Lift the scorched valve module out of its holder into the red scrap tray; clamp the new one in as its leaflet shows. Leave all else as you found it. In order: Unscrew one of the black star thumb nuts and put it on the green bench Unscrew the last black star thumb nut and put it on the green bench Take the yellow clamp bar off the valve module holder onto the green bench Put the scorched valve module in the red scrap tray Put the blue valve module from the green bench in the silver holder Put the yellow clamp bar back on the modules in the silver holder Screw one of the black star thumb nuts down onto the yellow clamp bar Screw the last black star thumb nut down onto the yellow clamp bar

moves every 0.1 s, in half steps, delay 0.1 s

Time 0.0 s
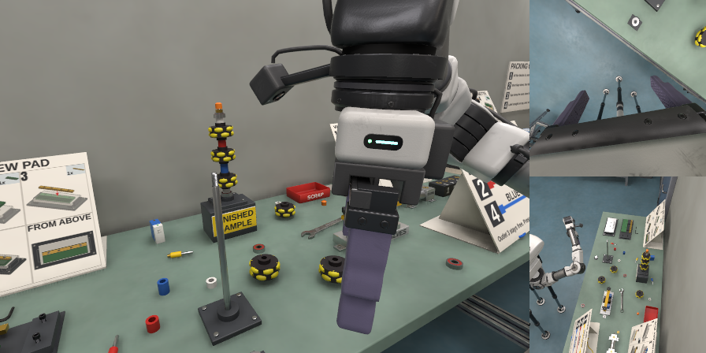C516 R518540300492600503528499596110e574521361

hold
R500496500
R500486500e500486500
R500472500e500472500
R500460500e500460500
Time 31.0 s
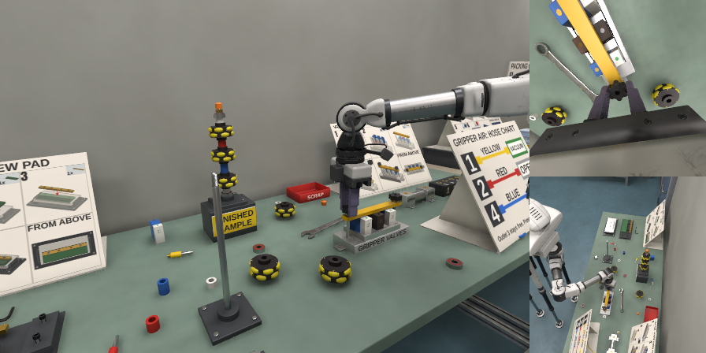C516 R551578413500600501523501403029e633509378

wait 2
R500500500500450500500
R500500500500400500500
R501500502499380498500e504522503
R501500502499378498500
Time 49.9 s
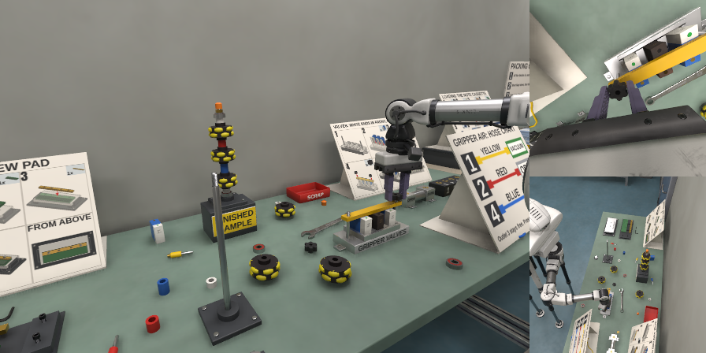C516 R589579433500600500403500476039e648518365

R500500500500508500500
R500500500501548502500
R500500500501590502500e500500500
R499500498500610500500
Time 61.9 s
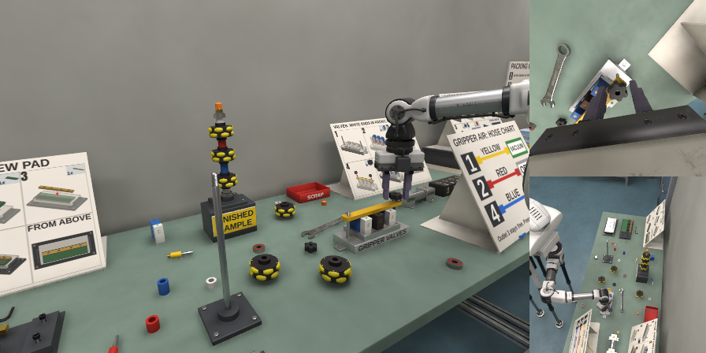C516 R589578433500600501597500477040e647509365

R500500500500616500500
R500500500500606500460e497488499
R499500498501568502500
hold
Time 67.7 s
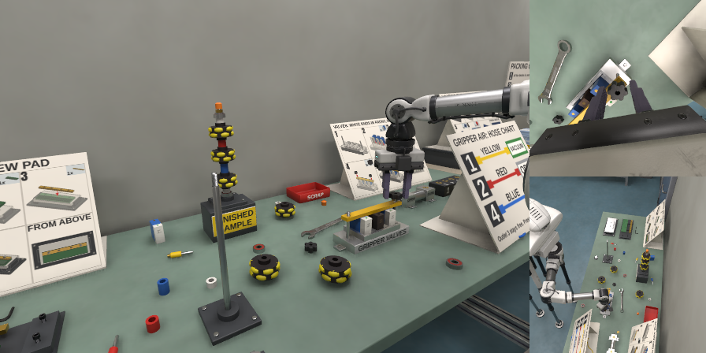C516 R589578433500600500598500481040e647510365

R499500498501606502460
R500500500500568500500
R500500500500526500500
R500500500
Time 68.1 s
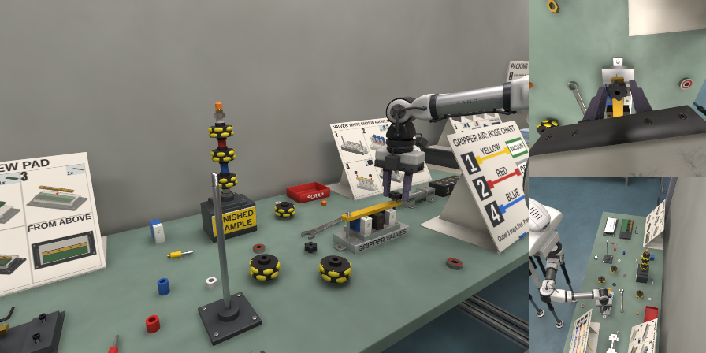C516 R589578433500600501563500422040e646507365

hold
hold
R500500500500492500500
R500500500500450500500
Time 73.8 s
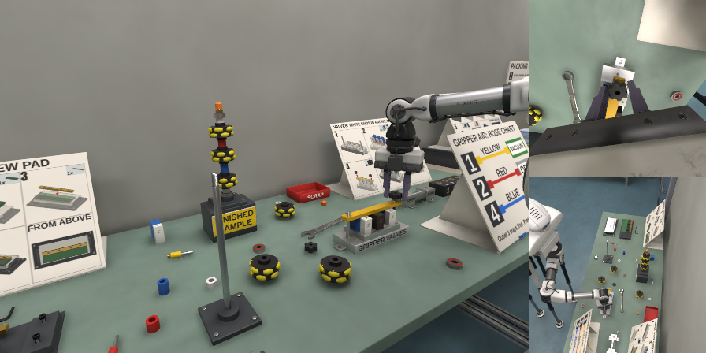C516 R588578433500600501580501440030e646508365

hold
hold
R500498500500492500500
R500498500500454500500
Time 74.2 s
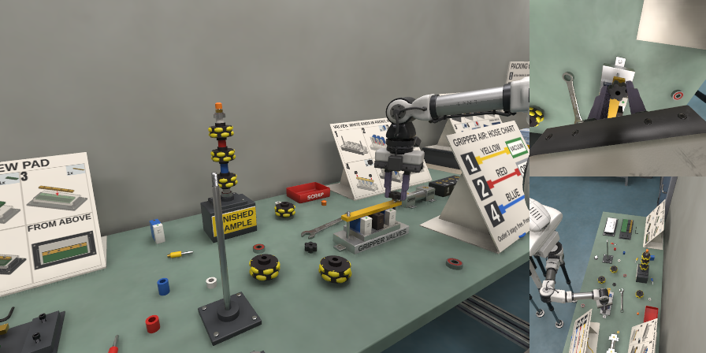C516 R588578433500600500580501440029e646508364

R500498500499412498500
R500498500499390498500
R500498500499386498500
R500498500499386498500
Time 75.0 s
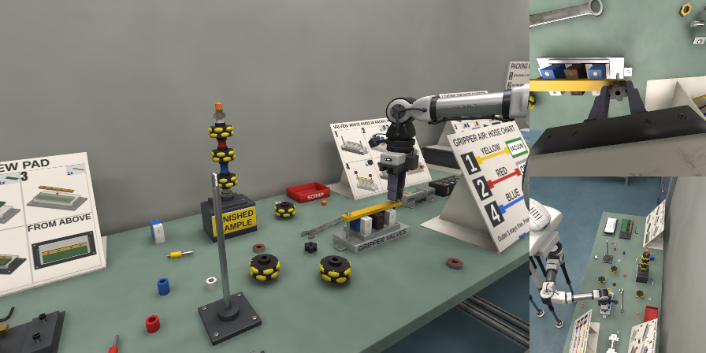C516 R588578433499600500569501573029e647512365

R503496501501386497500
R503496501503386496500
R503496501504386498500
R503496501502386499500
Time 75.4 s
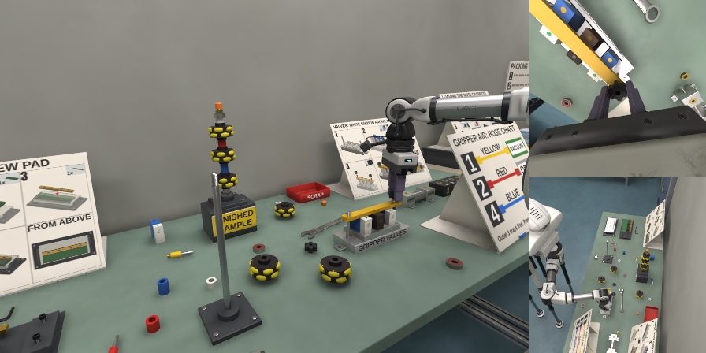C516 R588578433499600499492501600029e647514365

R503496501502386499500
R501494502502386499500
R501494502502386499500
R501494502502386499500
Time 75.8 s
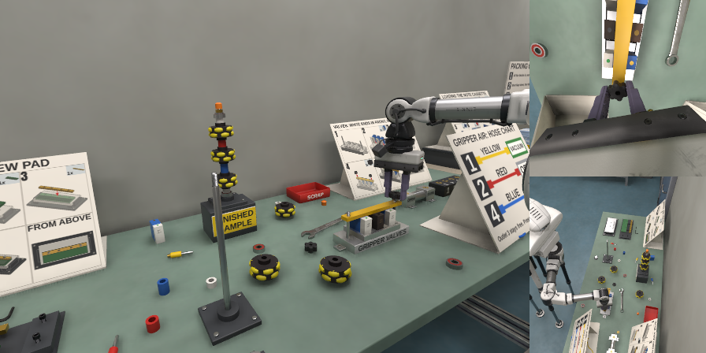C516 R588578433500600499421500561029e647516365

R501494502502386499500
R501494502502388499500
R501494502503394501500
R501494502503432501500
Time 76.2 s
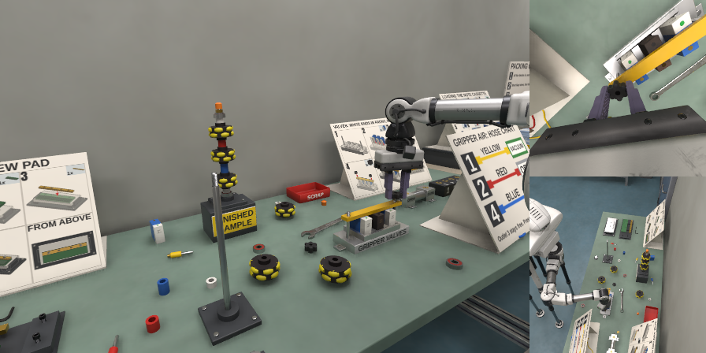C516 R588578433500600499401500484029e648518365

R501496502502474499500
hold
hold
R500486500e500502500
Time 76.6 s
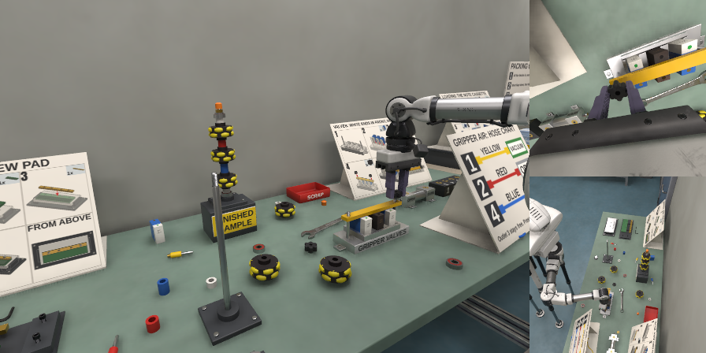C516 R588577433500600500407500464029e648518365

R500472496500502500500
R498470479500510500500
R496476455500522500500
R496488427500534500500
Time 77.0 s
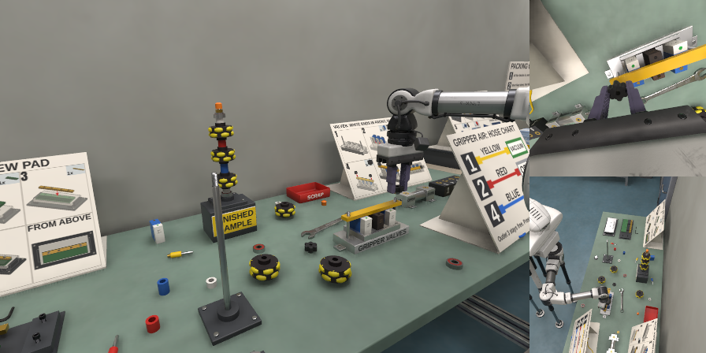C516 R588572430500600501405500469029e648516364

R493498408498542501500
R492502397498548501500
R492502393498550501500
R492504393498550501500
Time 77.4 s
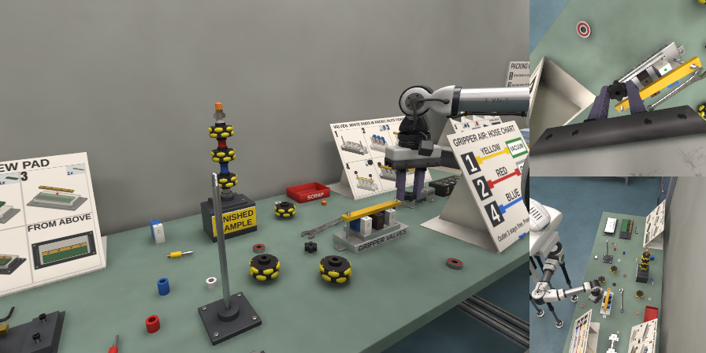C516 R587571411500600501400500500029e655514354

R492512397498548501500
R495536416498540501500
R495564440498528501500
R496588469498516501500
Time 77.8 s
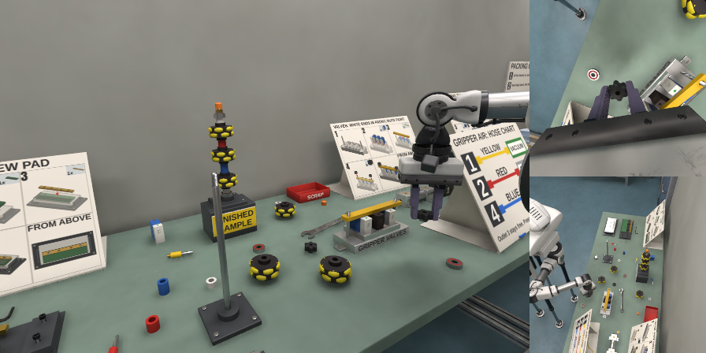C516 R586576392500600500405500531029e661513343

R499596489
R499586498
R500568500
R500548500
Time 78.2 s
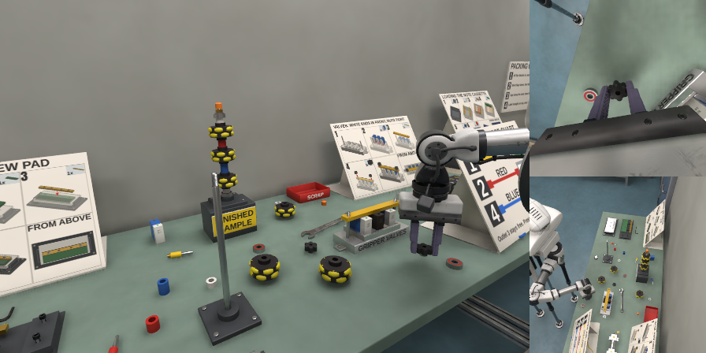C516 R585595389500600499406500535029e662522342

R500532500503500501515
R500516500501500502512e502518495
R500504500500500500500
hold
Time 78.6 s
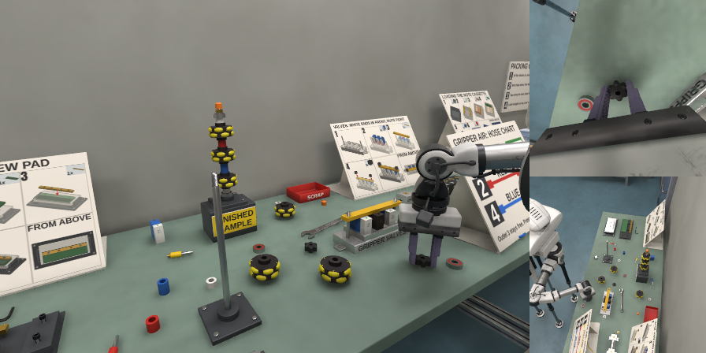C516 R585600389499600500406499535029e662526342

hold
hold
hold
hold
hold
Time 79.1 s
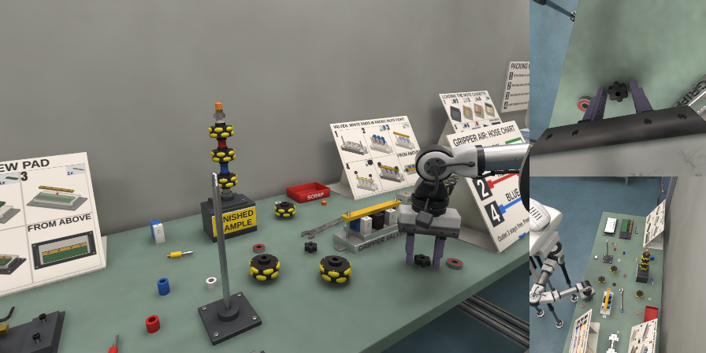C516 R585601389500600500406500535041e662527343

R500484500
R500464500
R502438499
R500418500
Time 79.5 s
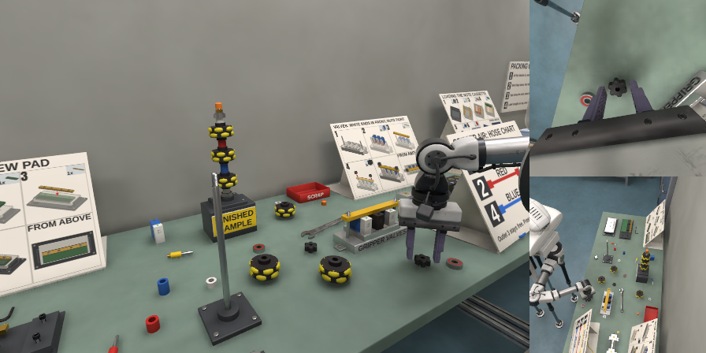C516 R585595389500600500406500535041e662525342

R497404508500504500500
R492406520500512500494
R478430546500528500500
R465458575500544500500
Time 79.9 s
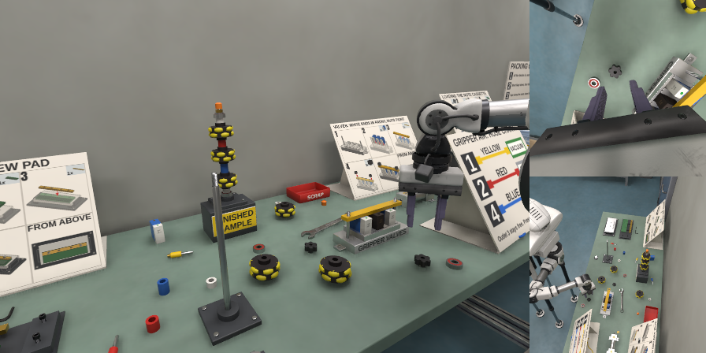C516 R584576392500600501409500541041e661514342

R455482595498556501500
R453494601501560502500
R454500598503558501500e445500580
R460504591503554501500
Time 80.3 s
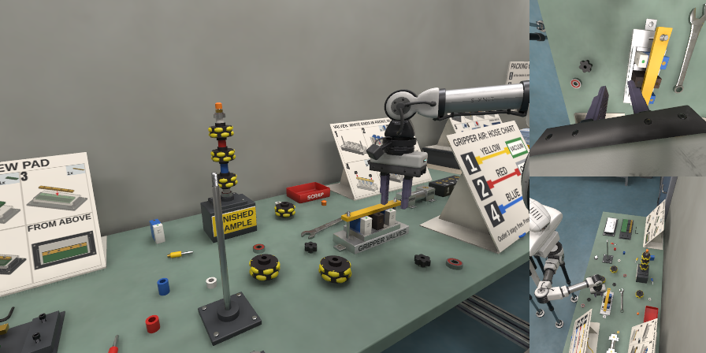C516 R575573411500600500432500574035e651510359

R470522566500540500500
R483540539500524500500
R493544517503510501500
R498538505503502501464
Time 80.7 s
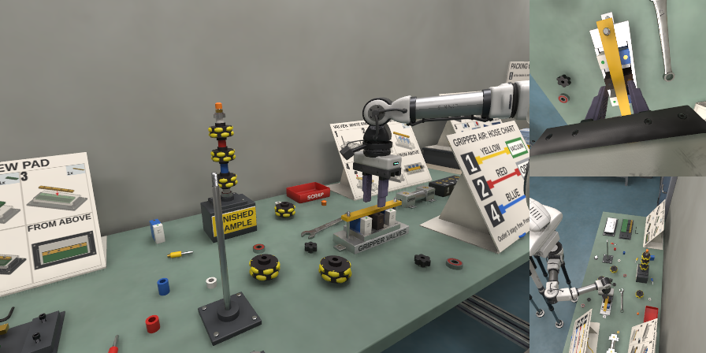C516 R570578423500600499453501588035e643512370

R500522500
hold
hold
hold
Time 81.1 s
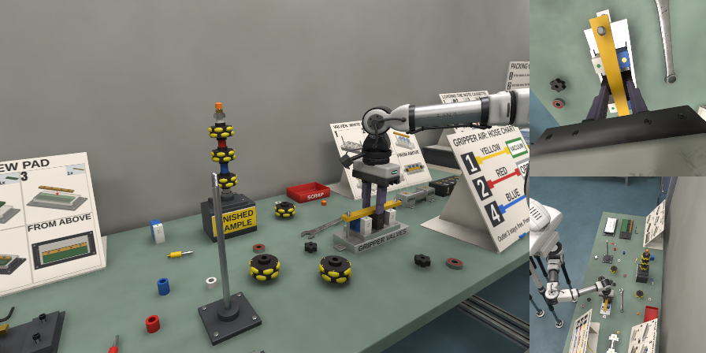C516 R569582423500600500453500588026e643514370

hold
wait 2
R500488500
R500476500
R501466497
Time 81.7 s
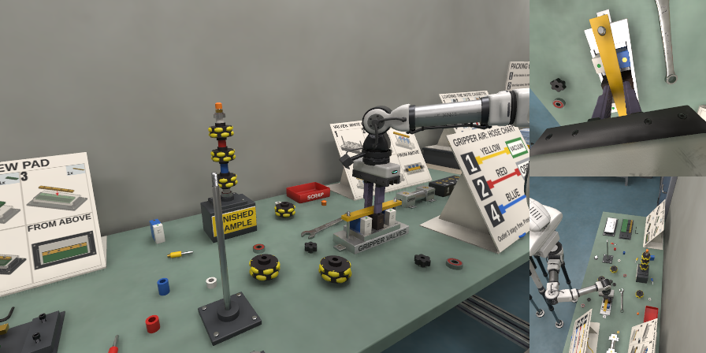C516 R569581423500600500453500588021e643514370

R502462490
R505472469
R508486443
R511500421
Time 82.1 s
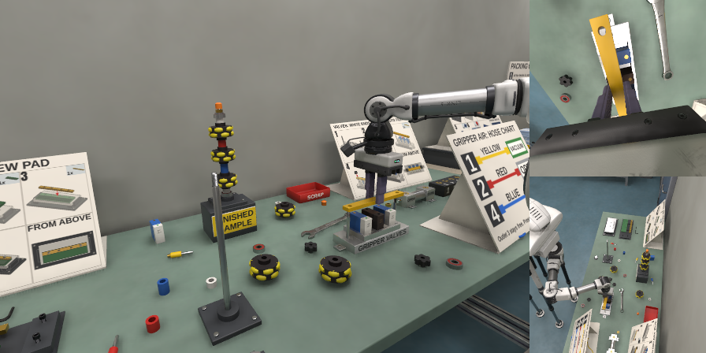C516 R570574420500600500453499588021e644510368

R513508412
R511530421
R508556443
R504580471
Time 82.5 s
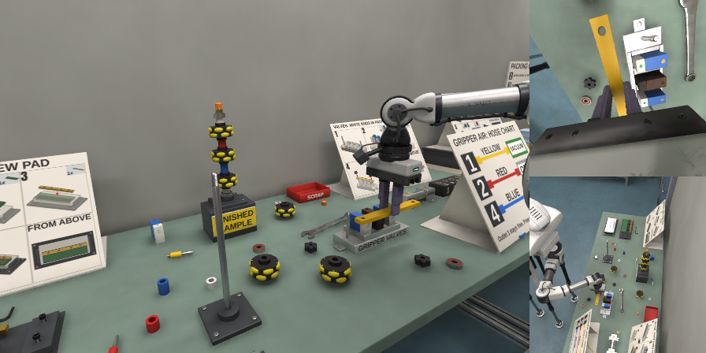C516 R572577404500600501453499588021e651510359

R501590493
R500580500
R500564500
R500544500e496528506
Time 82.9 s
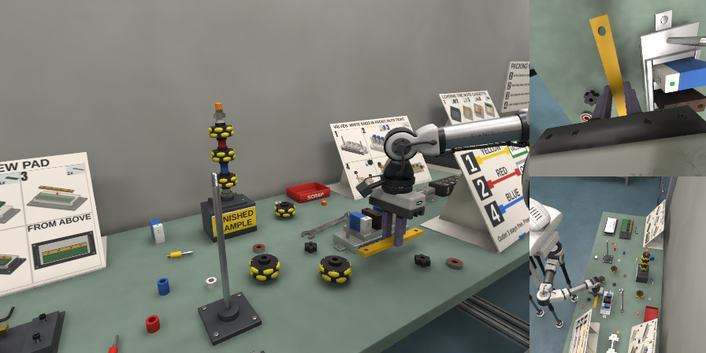C516 R573594400500600500453500588021e652518359

R500530500500502500514e499522503
R500514500500502500513e502512504
R500504500
hold
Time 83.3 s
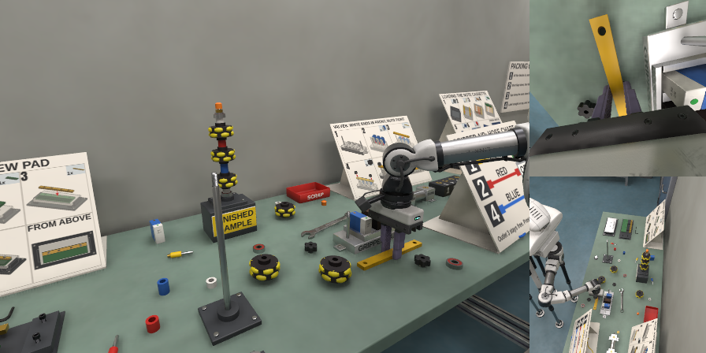C516 R573601400500600500453500588021e652523360

hold
hold
hold
hold
R500484500
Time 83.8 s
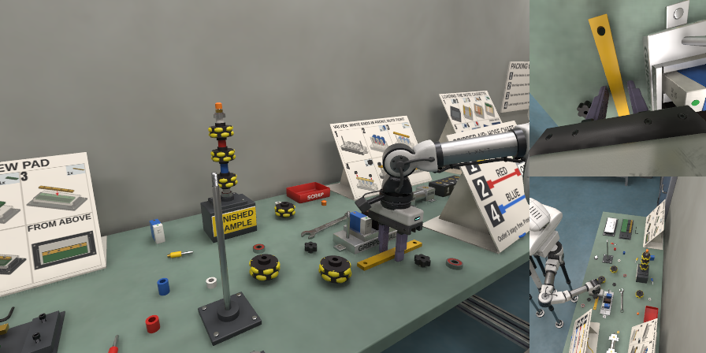C516 R573601400500600500453500589034e652523360

R500464500
R500438500500502500500
R500420504504508503500
R498424514513532509500
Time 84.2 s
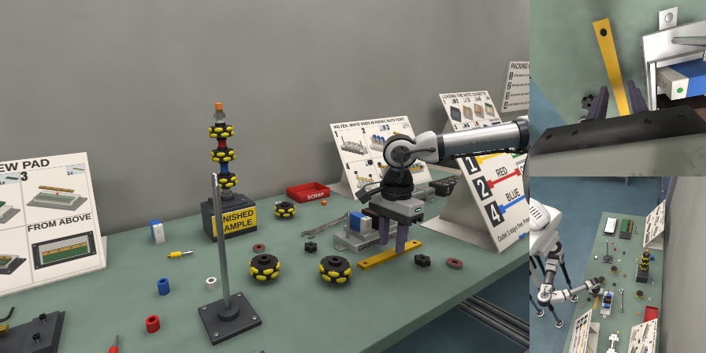C516 R573594400500600500454500589034e652519360

R495440527520556515500
R495460536524570522500
R495474540525574528500e521526465
R495486540523574533500
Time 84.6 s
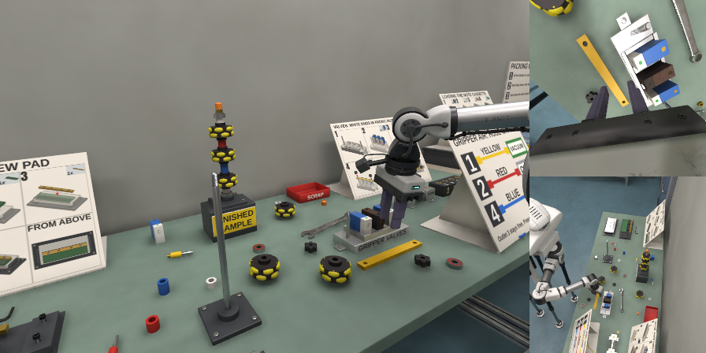C516 R572581405492599515488485598034e656514354

R494490538521572539500
R494494538518572542500
R494494538516570546500
R496494538514568551500
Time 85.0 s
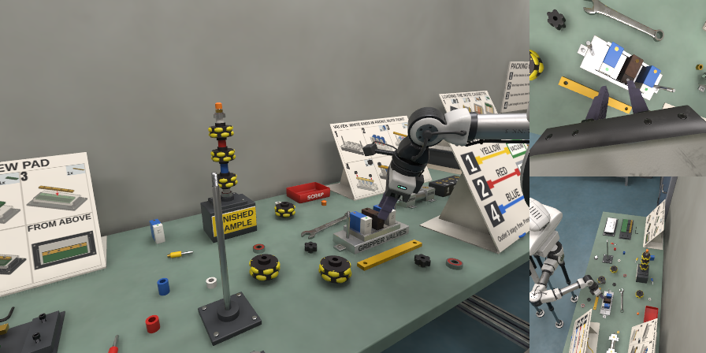C516 R571578414480591536545475586034e660525346

R498492537512564552500
R497492530508552545500
R496494524506536535500
R499498512505520520500
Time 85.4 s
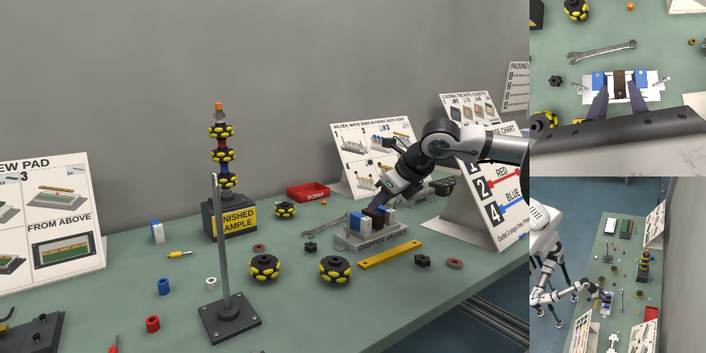C516 R570577421471579554584493555034e661542338

R500500504
R500500500
R500500500500500500500
hold
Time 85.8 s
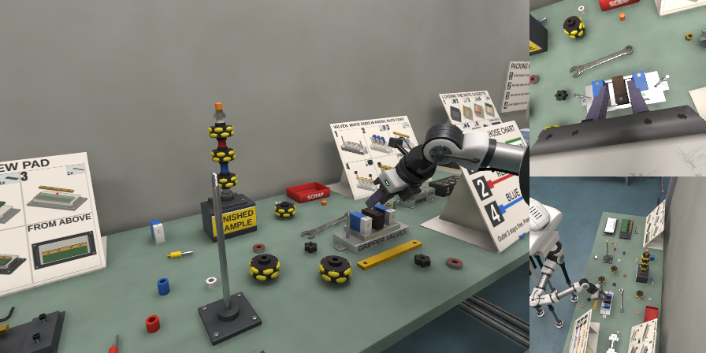C516 R570576423469575559588500547034e661547336

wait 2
R498510505
R495520509
R495532509
R496538506
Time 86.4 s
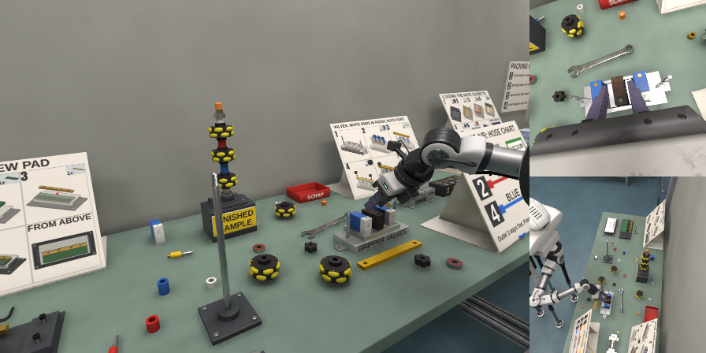C516 R569579424469575559588500547034e660548337

R497536504
R498526501
R500514500
hold
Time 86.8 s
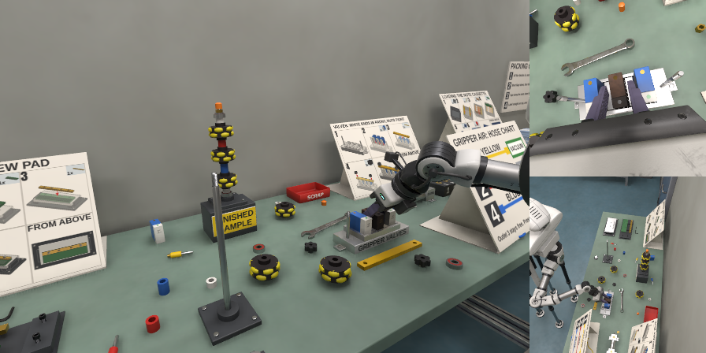C516 R569586424469575559588500547034e659552336

hold
R500500500500500500466
hold
hold
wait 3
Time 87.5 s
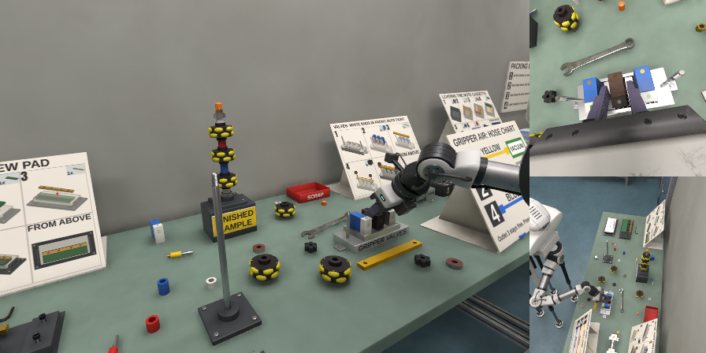C516 R569586424469575559588500547024e659553336

hold
hold
R500484500
R500462500
R500434500
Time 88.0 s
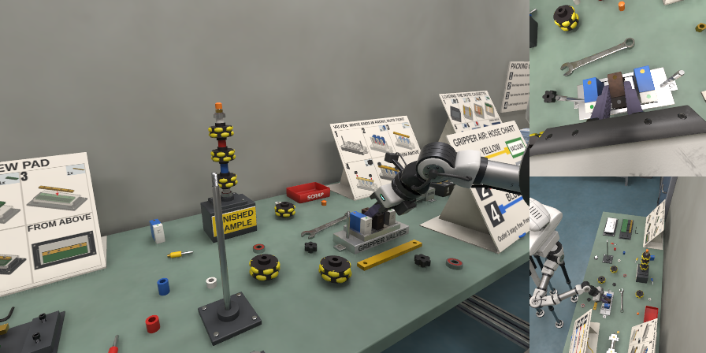C516 R569585424469575559588500547023e659552336

R499414503
R492414520
R482428542500502500500
R473458573500504500500
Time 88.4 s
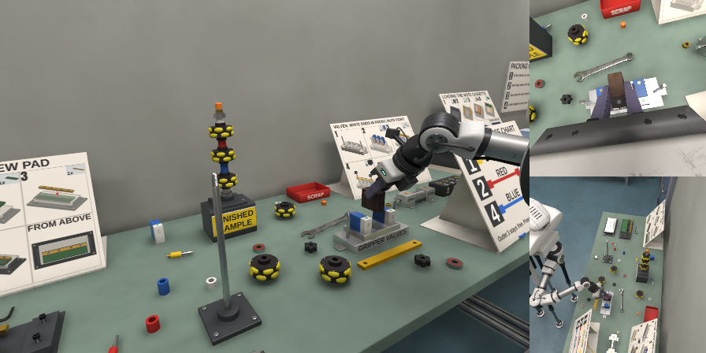C516 R568569426469575559588500547023e660543342

R467484596500506500500
R461496608500508500500
R462498610503508501500
R462498610503506501500
